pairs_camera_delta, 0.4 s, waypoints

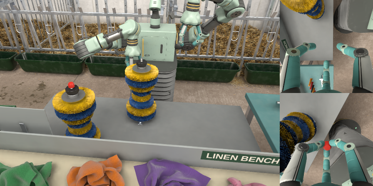R -39 -135 1238, 1 88 48, 18 -47 86, 16, tips 0 -13 145, 15 8 146, -14 9 145. L 230 -257 1059, -7 84 54, -35 -53 77, 64, tips 0 40 147, 35 -20 146, -35 -20 147. Base. Camera 807, 0 -82 -57

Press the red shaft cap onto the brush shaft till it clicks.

R: position x=+16 y=-81 z=-87 rotation rx=+0.1 ry=-7.1 rz=-4.7 grip=+1 thumb thumb_x=+0 thumb_y=+23 thumb_z=-14 index index_x=-34 index_y=-17 index_z=-26 middle middle_x=+30 middle_y=-19 middle_z=-24 | L: position x=+0 y=+0 z=+0 rotation rx=+0.0 ry=+0.0 rz=-0.1 grip=-1 thumb thumb_x=+0 thumb_y=+0 thumb_z=+0 index index_x=+0 index_y=+0 index_z=+0 middle middle_x=-1 middle_y=+1 middle_z=+0 | base forward=+0 left=+0 turn_left=+0.0
